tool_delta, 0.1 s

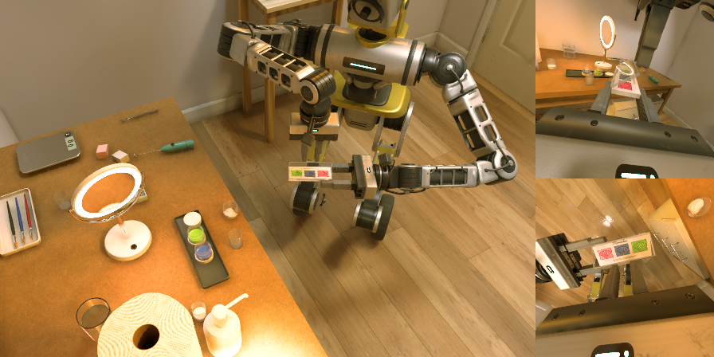R 105 786 776, 0 100 1, -100 0 1, 19. L 143 838 756, -100 0 1, 1 0 100, 41. Base. Camera 1706, 0 75 67, 100 0 0

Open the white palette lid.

R514501491500501500481 L499502500499499500490 B500500500
